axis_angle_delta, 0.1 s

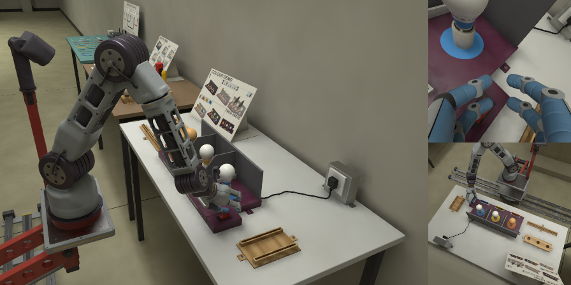R 770 -227 79, 67 22 -71, 62 -70 36, 19, tips 18 -17 146, 18 18 146, -18 18 147, -18 -18 146. Camera 277 -1055 807, 40 79 -46, 90 -44 2

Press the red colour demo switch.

position: 0.0 0.0 -0.7; gripper: 1.9; thumb: 0.0 -0.1 0.0; index: 0.0 0.1 0.0; middle: 0.0 0.0 0.0; ring: 0.0 -0.1 0.0
